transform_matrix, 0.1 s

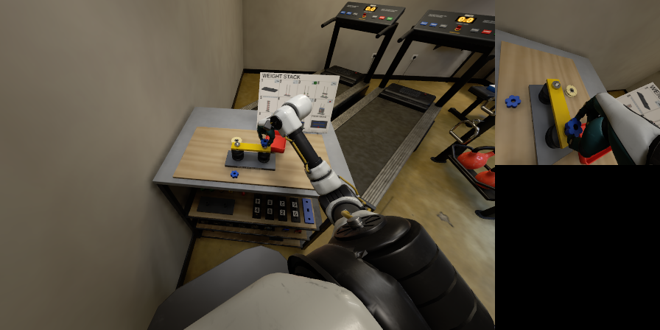R 498 -362 1032, 0 0 -100, 98 18 0, 16, tips 15 25 124, 15 67 125, 7 44 64, -10 43 58, -22 41 52. Base. Head -28 49. Camera 63 -41 1506, 57 -31 -76, -47 -88 0
matrix: -0.181 0.984 0.003 0.498 0.984 0.181 0.000 -0.362 -0.001 0.002 -1.000 1.032; gripper: 0.016; thumb: 0.015 0.025 0.124; index: 0.015 0.067 0.125; middle: 0.007 0.044 0.064; ring: -0.010 0.043 0.058; little: -0.022 0.041 0.052
base: 0.000 0.000 0.000
head: -0.494 0.861

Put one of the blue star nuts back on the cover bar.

matrix: -0.180 0.984 0.000 0.499 0.984 0.180 -0.001 -0.363 -0.001 0.000 -1.000 1.036; gripper: 0.001; thumb: 0.016 0.031 0.123; index: 0.016 0.061 0.124; middle: 0.007 0.044 0.065; ring: -0.010 0.043 0.057; little: -0.021 0.041 0.052
